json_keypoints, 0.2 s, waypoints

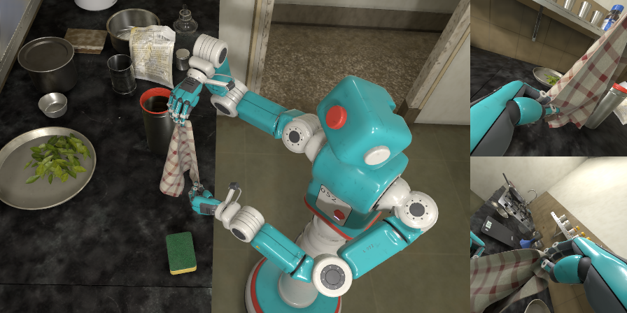R 282 -322 324, 45 15 -88, 84 27 47, 0, tips 11 34 79, 15 40 83, 3 37 82, -8 33 81, -18 35 72. L 302 -255 164, -48 -83 -28, -87 50 0, 0, tips 9 -29 83, 15 -32 83, 3 -31 83, -8 -28 81, -18 -30 73. Camera 657 142 1004, -46 -38 -80, -70 71 7
{"right": {"points": [228.0, -339.0, 429.8, 273.3, -324.3, 319.2, 290.1, -318.9, 328.6], "thumb": [11.0, 33.6, 78.7], "index": [14.9, 40.0, 82.7], "middle": [2.6, 36.8, 81.7], "ring": [-8.2, 33.3, 80.6], "little": [-18.0, 34.8, 72.3]}, "left": {"points": [359.7, -155.3, 197.7, 293.4, -250.0, 164.2, 310.7, -260.0, 164.2], "thumb": [8.5, -28.6, 82.7], "index": [14.9, -31.8, 82.5], "middle": [3.0, -31.4, 83.5], "ring": [-8.3, -28.3, 80.7], "little": [-17.8, -30.2, 72.5]}}

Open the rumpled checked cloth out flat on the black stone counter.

{"right": {"points": [227.5, -340.6, 428.8, 273.4, -326.1, 318.4, 290.2, -320.9, 327.9], "thumb": [13.1, 47.4, 69.8], "index": [13.2, 26.0, 76.8], "middle": [2.5, 32.6, 79.7], "ring": [-8.2, 33.3, 80.7], "little": [-18.0, 34.7, 72.3]}, "left": {"points": [360.1, -155.5, 200.7, 294.4, -250.3, 166.0, 311.7, -260.3, 166.3], "thumb": [13.3, -56.6, 67.4], "index": [11.2, -15.8, 74.2], "middle": [3.4, -22.4, 78.6], "ring": [-8.3, -29.0, 80.6], "little": [-17.7, -30.2, 72.6]}}
